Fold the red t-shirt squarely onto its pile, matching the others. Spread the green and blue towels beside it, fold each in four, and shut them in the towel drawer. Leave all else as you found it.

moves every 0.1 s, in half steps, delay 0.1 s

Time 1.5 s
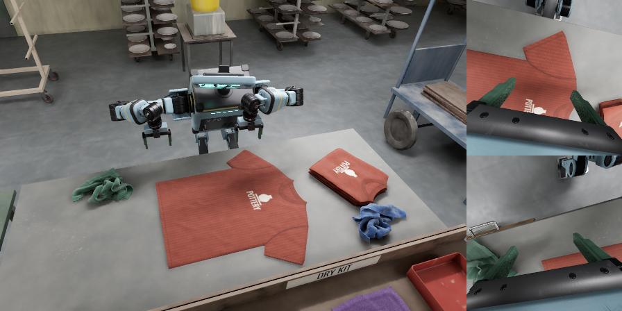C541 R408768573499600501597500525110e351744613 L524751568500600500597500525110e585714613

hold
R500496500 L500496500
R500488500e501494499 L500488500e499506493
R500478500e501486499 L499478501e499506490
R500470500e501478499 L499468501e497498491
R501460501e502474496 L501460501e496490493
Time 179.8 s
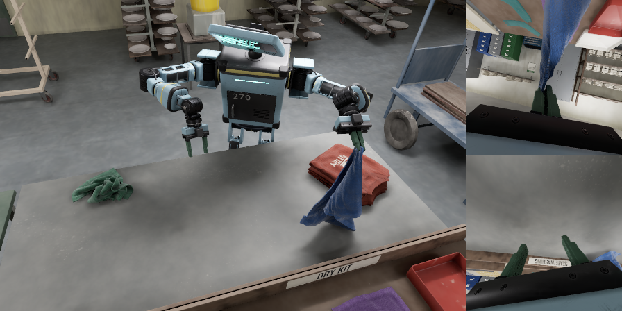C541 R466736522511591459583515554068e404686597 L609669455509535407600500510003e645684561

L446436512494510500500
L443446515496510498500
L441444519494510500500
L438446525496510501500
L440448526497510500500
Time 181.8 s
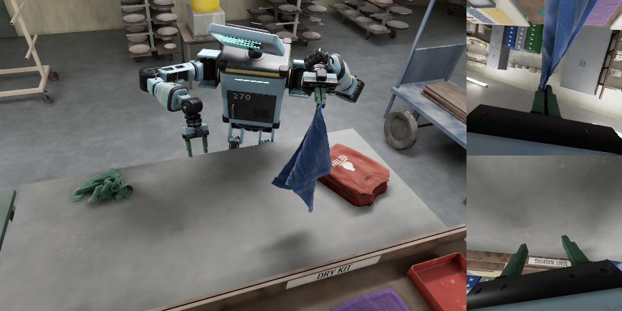C541 R466736522511591459583515555068e404686597 L574637469492526404600500492003e630669556

hold
hold
hold
hold
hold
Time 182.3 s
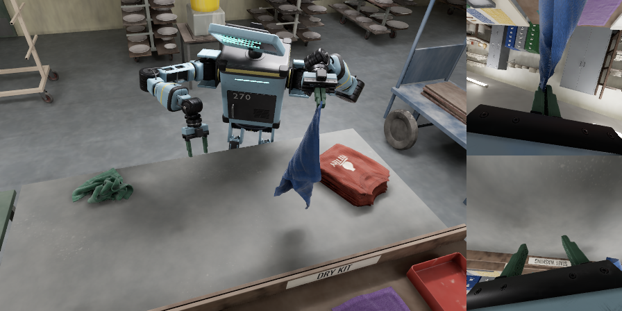C541 R466736522511591459583515555068e404686597 L574637469492526404600500492003e630669556

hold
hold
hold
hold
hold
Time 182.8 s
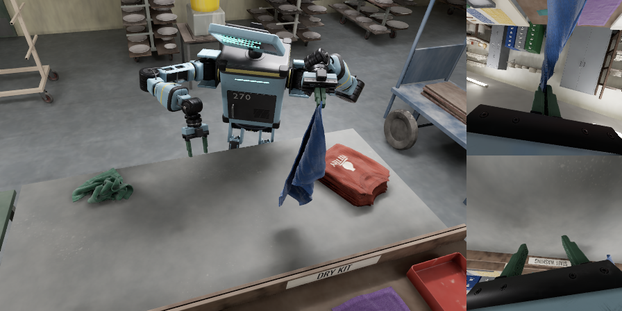C541 R466736522511591459583515555068e404686597 L574637469492526404600500492003e630669556

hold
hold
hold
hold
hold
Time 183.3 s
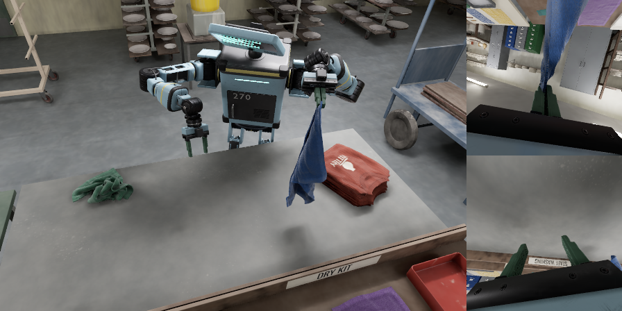C541 R466736522511591459583515555068e404686597 L574637469492526404600500492003e630669556

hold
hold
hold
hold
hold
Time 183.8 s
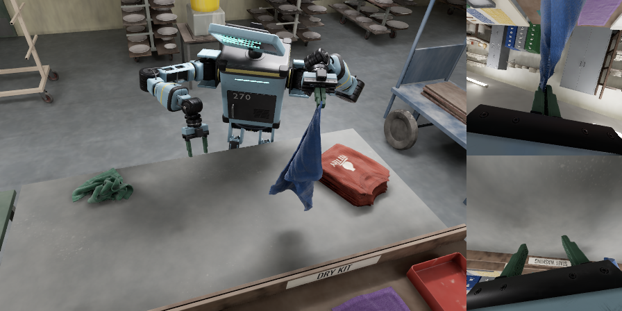C541 R466736522511591459583515555068e404686597 L574637469492526404600500492003e630669556

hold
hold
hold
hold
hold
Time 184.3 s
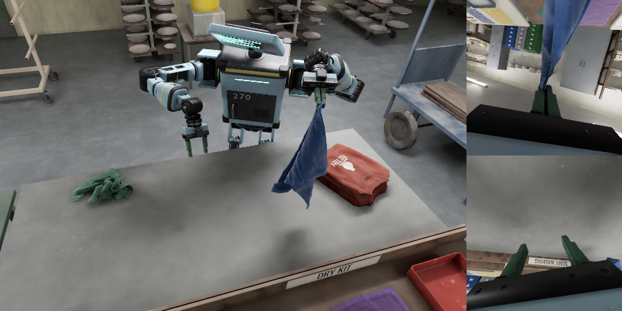C541 R466736522511591459583515555068e404686597 L574637469492526404600500492003e630669556

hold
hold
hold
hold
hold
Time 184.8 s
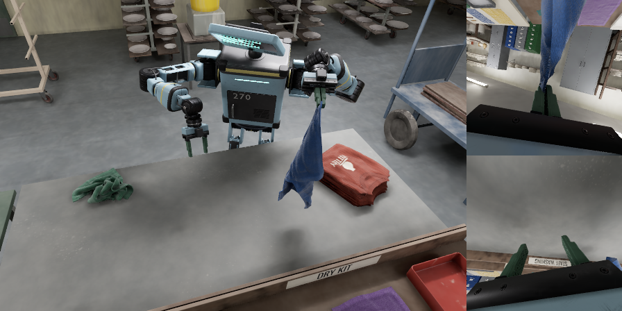C541 R466736522511591459583515555068e404686597 L574637469492526404600500492003e630669556

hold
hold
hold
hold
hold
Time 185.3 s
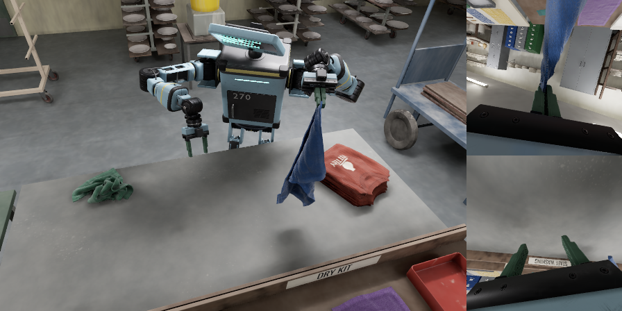C541 R466736522511591459583515555068e404686597 L574637469492526404600500492003e630669556

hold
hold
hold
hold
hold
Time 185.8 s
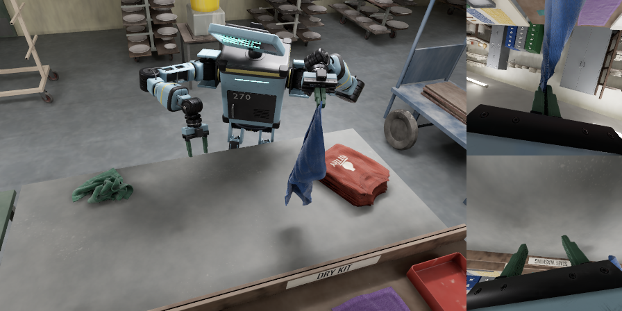C541 R466736522511591459583515555068e404686597 L574637469492526404600500492003e630669556

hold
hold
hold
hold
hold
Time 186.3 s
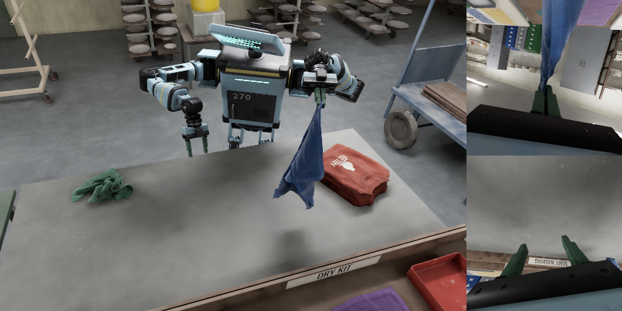C541 R466736522511591459583515555068e404686597 L574637469492526404600500492003e630669556

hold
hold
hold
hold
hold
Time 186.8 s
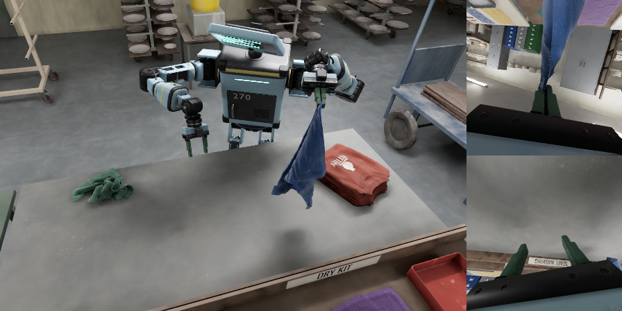C541 R466736522511591459583515555068e404686597 L574637469492526404600500492003e630669556

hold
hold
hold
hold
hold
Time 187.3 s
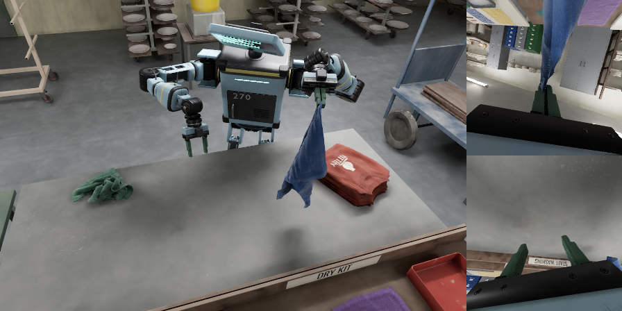C541 R466736522511591459583515555068e404686597 L574637469492526404600500492003e630669556

B499498503
B498493508
B497487515
B496482521
B495478526
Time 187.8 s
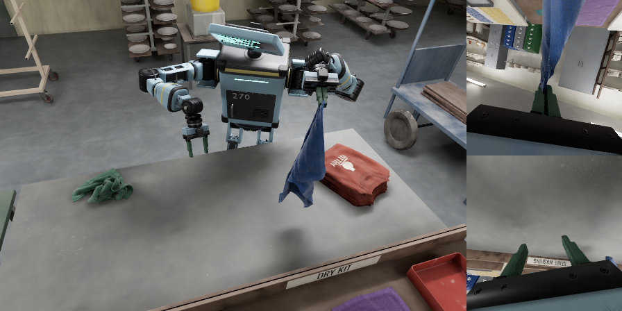C541 R467736521512591460581515557068e402686593 L576637471495526404600500495003e629669562

B494474530
B493470534
B492467538
B492465541
B492464542
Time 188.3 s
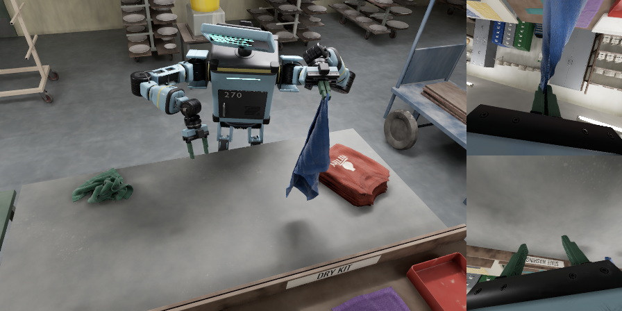C541 R468736519518591462572515568068e394686582 L583637486509526404600500509003e623669581

B492464542
L501500499500498500500 B492465542
B492466541
B492467538
B493470535
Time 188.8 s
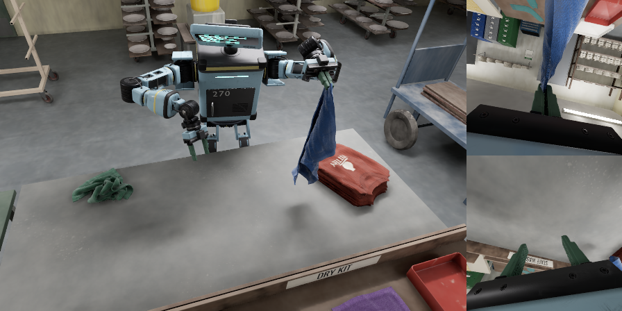C541 R470736517524591465560515579068e387686568 L589637503524526406597500525003e614669603

B494473531
B495477527
B496482521
B497487515
B498492509
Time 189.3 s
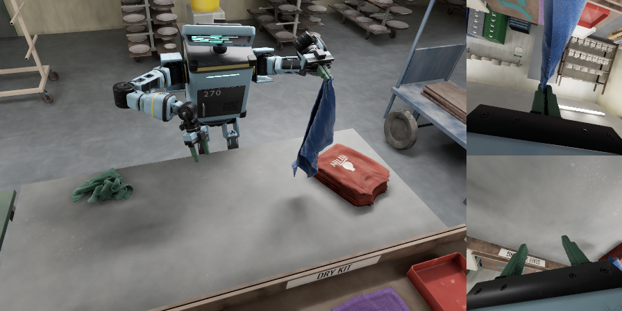C541 R471736516527591467553514584068e384686559 L591637512532526409594500533003e606669615

hold
hold
hold
hold
hold
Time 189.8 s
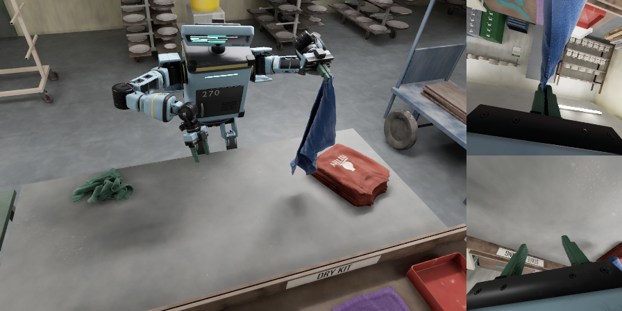C541 R472736516527591468552515584068e384686558 L592637513533526409594500534003e606669616

hold
hold
hold
R500500503500498497500 L496500501500502500500
R498500504499496493497 L486500502500504500500
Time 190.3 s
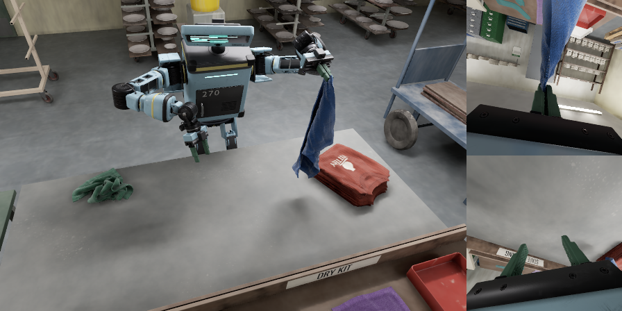C541 R472736516527591468552514584068e383686558 L591637513533526409594500534003e606669616

R495502510496494487500 L473500506500506500500
R494502514495492480500 L462500509499510499500
R492502515495488474500 L454500510497514500500
R492502518495486472497 L449500513499516501500
R491502520494486470500 L446500512499516501500
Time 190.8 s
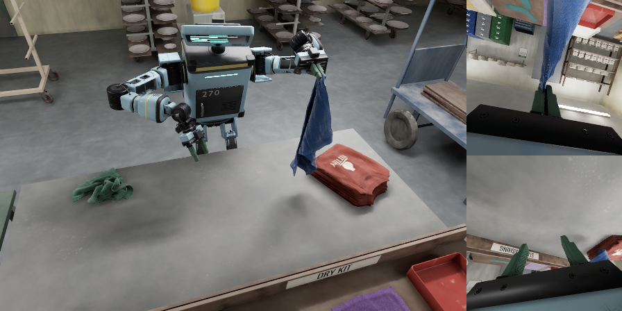C541 R470737520548582468546508588062e372691565 L581637516523525406597500524003e606670616

R491502520494486470500 L446500512499518499500
R492502521495486472500 L446500512499518499500
R491500522494486470500 L446498512497518500500e500500500
R489500521494486470500 L443500512499518501500e500500500
R489500521494486470496 L446500512500518500500e500500500
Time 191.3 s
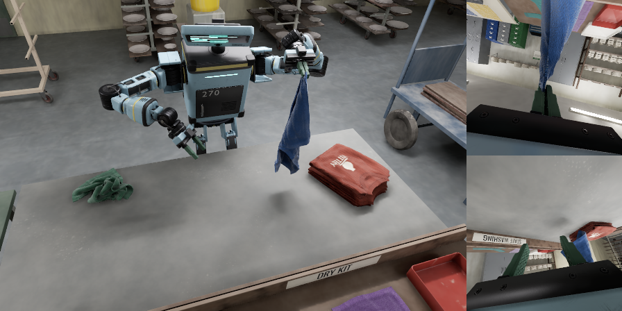C541 R468737525572563471535502594062e360698576 L566637519507523403600500508003e606671616

R489500521494486473500 L446500512499518499500e499500499
R488500519494486473500 L446498512497518500500
R488502519492486471500 L447502514499518501500
R487504518494488473500 L449502513500518500500
R488502517495490474500 L452498513499516499500
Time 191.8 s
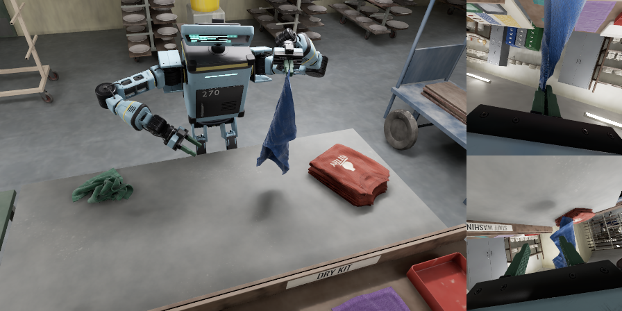C541 R465737530588542478524500597058e353703586 L553637523493522403600500493003e605671614

R491500517495490477497 L457500510497514500500
R495500513496492484500 L470500506499510501500
R497500508496494490500 L481500504500508500500
L491500503
hold
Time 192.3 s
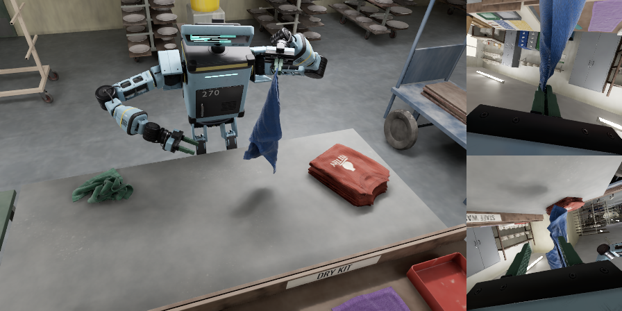C541 R463737534595526484517500599055e351708589 L544637525484521404599500483003e604672613

hold
hold
hold
hold
hold
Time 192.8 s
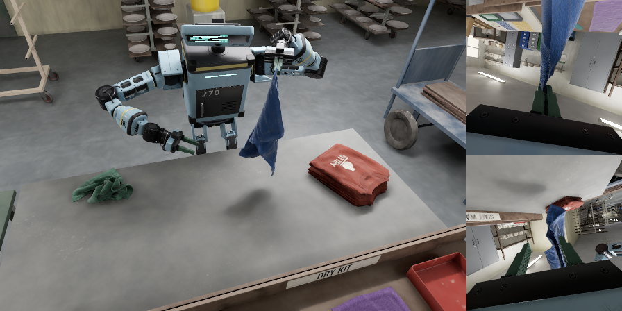C541 R463737534595526484517500599055e351708589 L544637525484521404599500483003e604672613

hold
hold
hold
hold
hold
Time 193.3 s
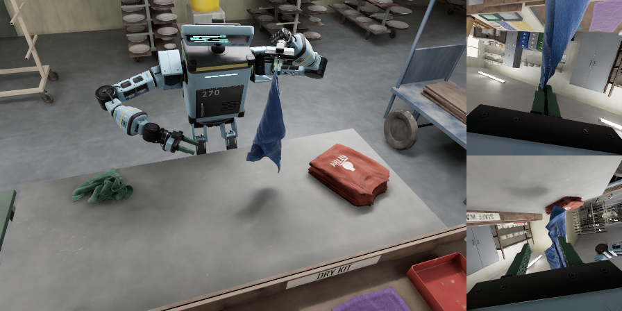C541 R463737534595526484517500599055e351708589 L544637525484521404599500483003e604672613

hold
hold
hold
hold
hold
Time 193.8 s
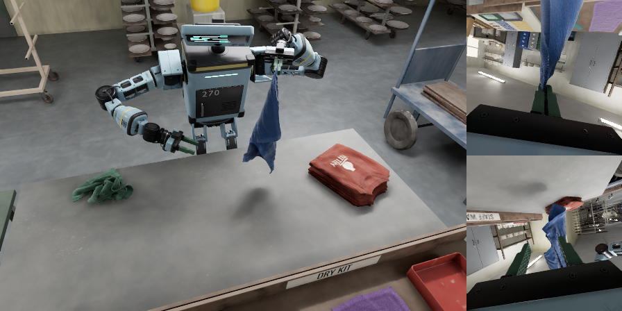C541 R463737534595526484517500599055e351708589 L544637525484521404599500483003e604672613

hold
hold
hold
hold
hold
